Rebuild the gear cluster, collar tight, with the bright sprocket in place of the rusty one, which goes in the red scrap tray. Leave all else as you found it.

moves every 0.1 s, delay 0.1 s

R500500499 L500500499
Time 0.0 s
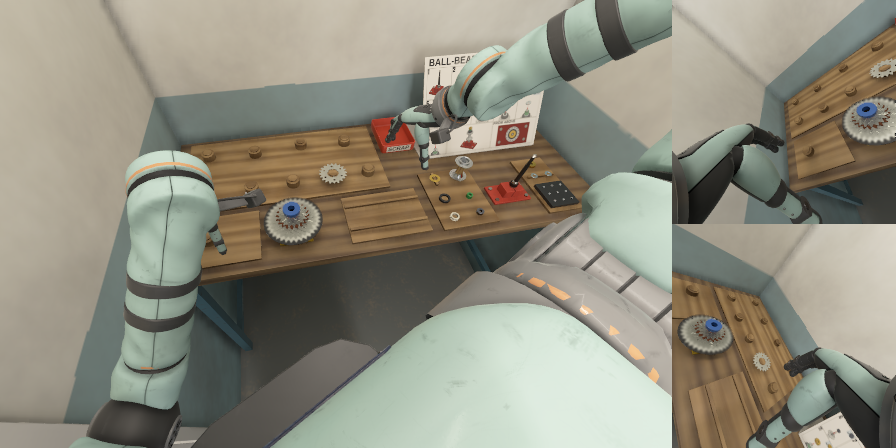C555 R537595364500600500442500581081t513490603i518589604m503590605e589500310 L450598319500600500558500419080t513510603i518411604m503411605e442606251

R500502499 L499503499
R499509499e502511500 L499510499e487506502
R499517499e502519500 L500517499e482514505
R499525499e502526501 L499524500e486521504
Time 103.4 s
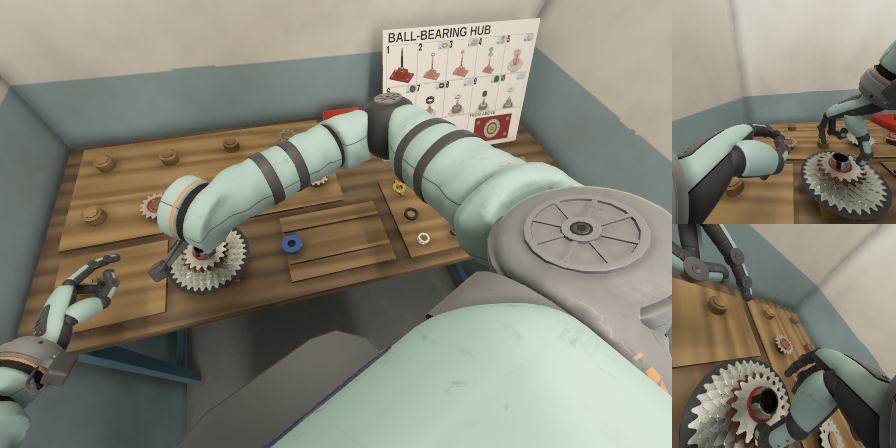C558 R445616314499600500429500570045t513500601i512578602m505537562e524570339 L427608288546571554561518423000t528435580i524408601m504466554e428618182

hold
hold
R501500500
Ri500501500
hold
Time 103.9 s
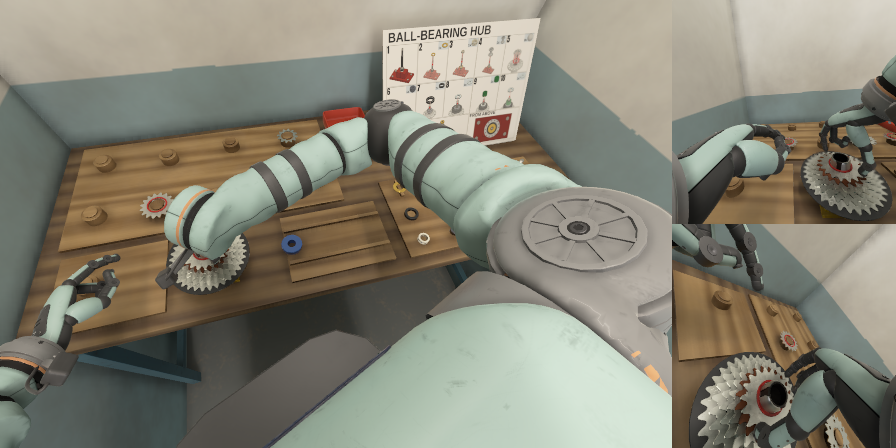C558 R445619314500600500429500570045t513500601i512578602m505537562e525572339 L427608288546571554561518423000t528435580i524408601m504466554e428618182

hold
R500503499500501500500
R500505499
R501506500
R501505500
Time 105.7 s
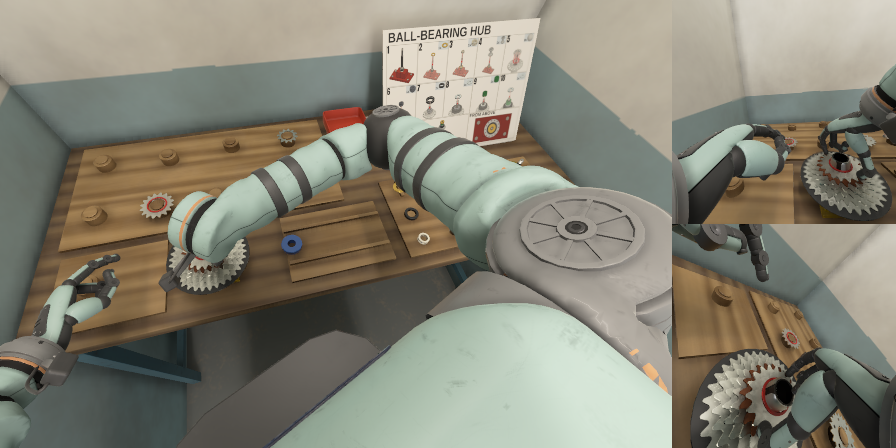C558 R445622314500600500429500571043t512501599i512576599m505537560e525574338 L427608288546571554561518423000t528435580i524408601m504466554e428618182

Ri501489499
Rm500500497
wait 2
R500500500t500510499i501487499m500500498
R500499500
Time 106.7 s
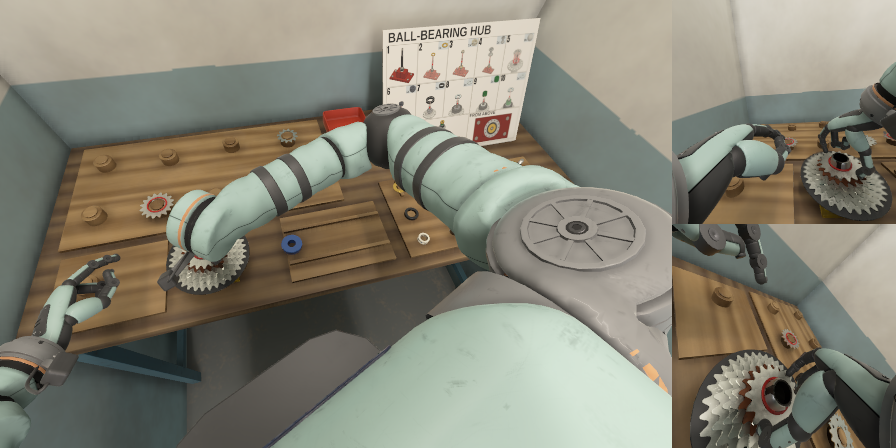C558 R445621314500600499429501571042t513503599i512577599m505537554e525573338 L427608288546571554561518423000t528435580i524408601m504466554e428618182

R501494500
R501495500
hold
hold
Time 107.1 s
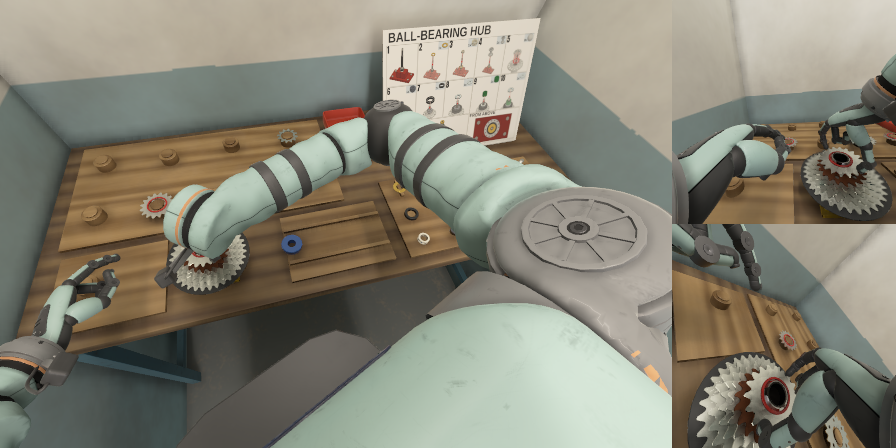C558 R445619314500600499429501571042t513503599i513577599m505537553e525572338 L427608288546571554561518423000t528435580i524408601m504466554e428618182

hold
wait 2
R501499500496500502500
R501498501493499504500
R501498500495499503500
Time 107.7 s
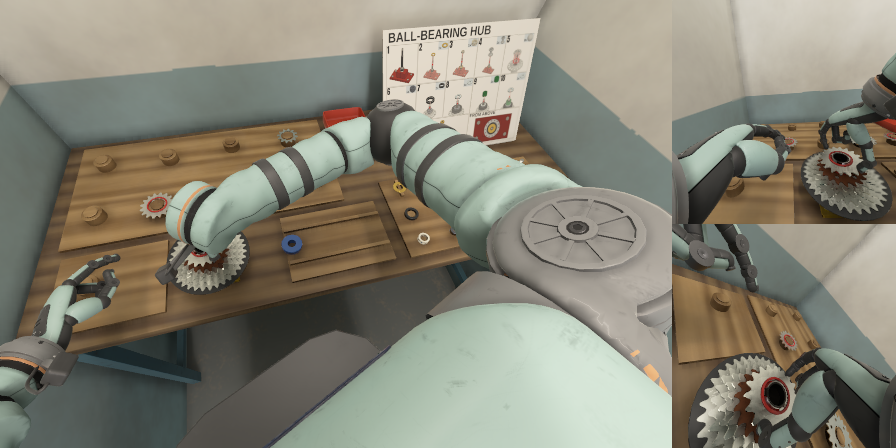C558 R445619314498600496429502571042t513503599i513577599m505537553e526572339 L427608288546571554561518423000t528435580i524408601m504466554e428618182

R501497500
R501495499
R501494499
R501493499
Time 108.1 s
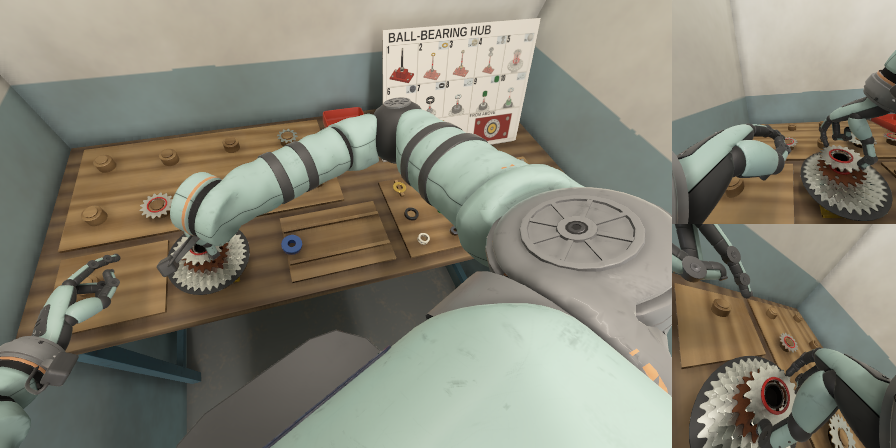C558 R445617314497600493429503570042t513503599i513577599m505537553e528572339 L427608288546571554561518423000t528435580i524408601m504466554e428618182

R501492499
R500492500
R500492500
hold
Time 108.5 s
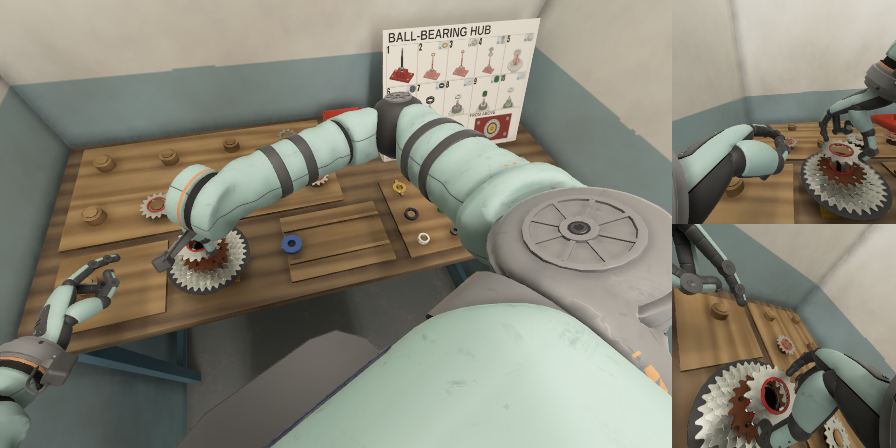C558 R445614314497600493429503570042t513503599i513577599m505537553e528570340 L427608288546571554561518423000t528435580i524408601m504466554e428618182

hold
hold
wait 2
R499499508t499510498m500501500
R497499519
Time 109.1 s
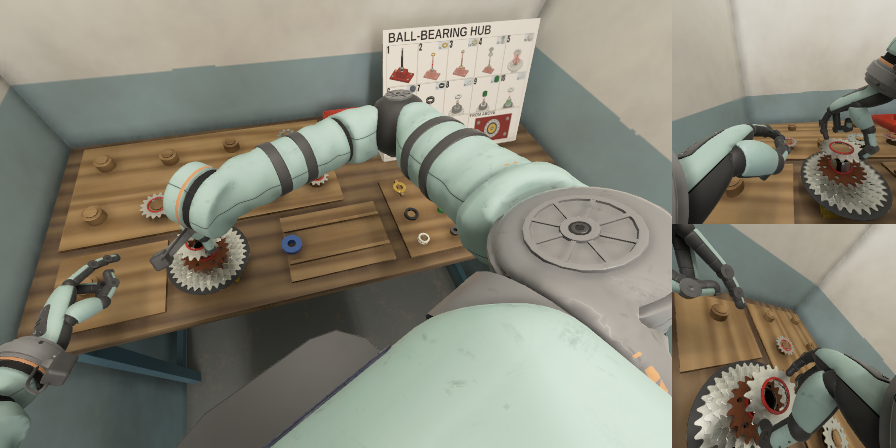C558 R445613314497600493429503570042t513503599i513577599m505537553e527569340 L427608288546571554561518423000t528435580i524408601m504466554e428618182

R495500529501500500500
R494501536501500499500
R494505541501500499500
R493510542
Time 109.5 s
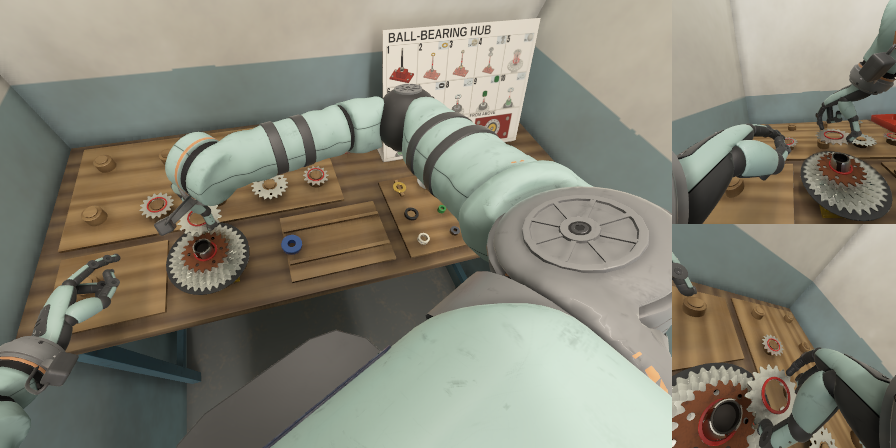C558 R443613329498600493429503570042t512503599i513578599m505538553e530567341 L427608288546571554562518423000t528435580i524408601m504466554e428618182

R494516538501500500500
R495520532e500504499
R496519525
R497516520
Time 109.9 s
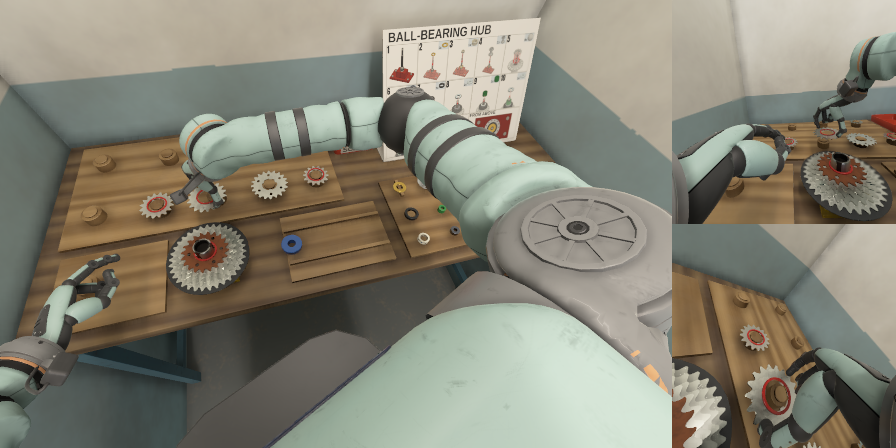C558 R440621345499600494429503570042t512504599i513578599m505538553e531568341 L427608288546571554562518423000t528435580i524408601m504466554e428618182

R499513514
R500509509
R500504504
hold
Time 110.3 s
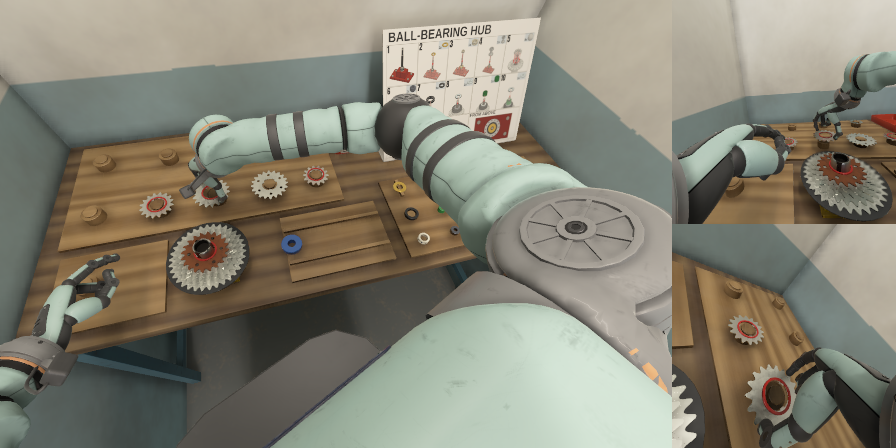C558 R439626351499600494429503570042t512504599i513578599m505538553e530571340 L427608288546571554561518423000t528435580i524408601m504466554e428618182

hold
hold
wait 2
R499504505499501499500
R497508511497501497500
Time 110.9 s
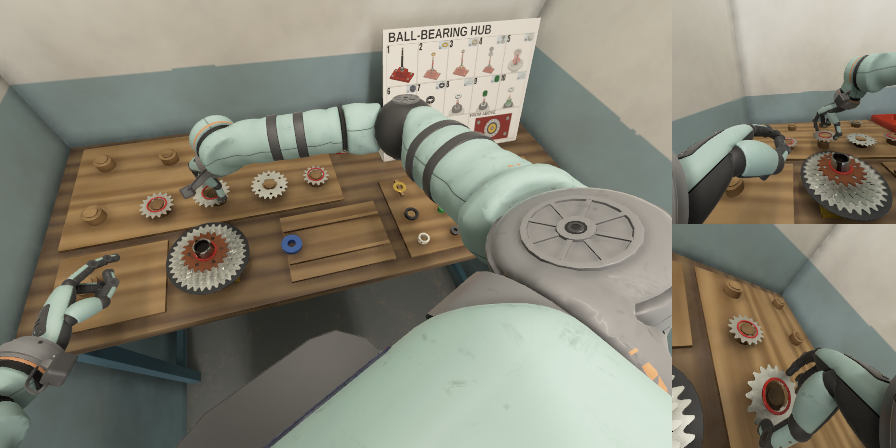C558 R439626352499600494429504571042t512504599i513578599m505538553e530571340 L427608288546571554561518423000t528435580i524408601m504466554e428618182

R497510512497500497500
R498509510497501497500
R499507506497501498500
R500505502498500498500
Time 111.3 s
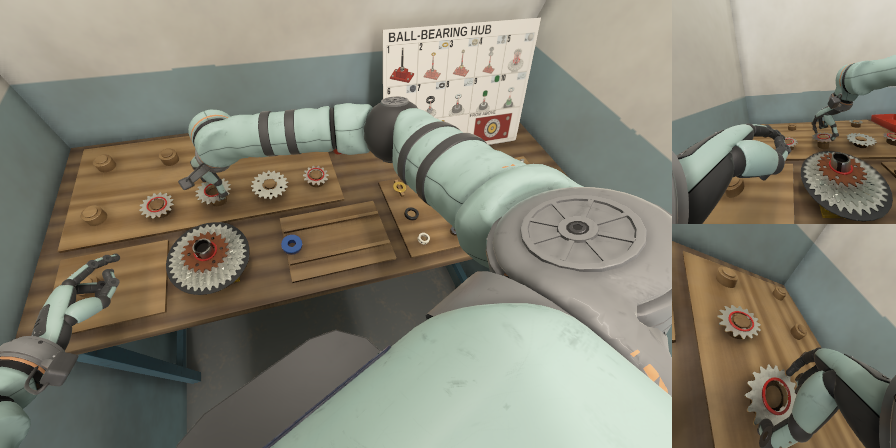C558 R438630356503599489430510571042t512504599i513578599m505538553e526571339 L427608288546571554562518423000t528435580i524408601m504466554e428618182

R500504499
R500503499
R502501499
R503500498
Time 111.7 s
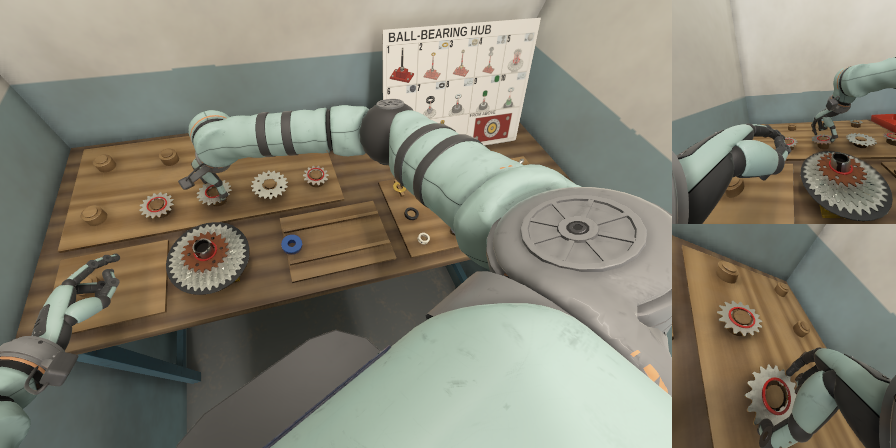C558 R438632356505599488430512571042t512504599i513578599m505538553e525572338 L427608288546571554561518423000t528435580i524408601m504466554e428618182

hold
R502500497501500501500
R502500497504500504500
R502501498506500506500
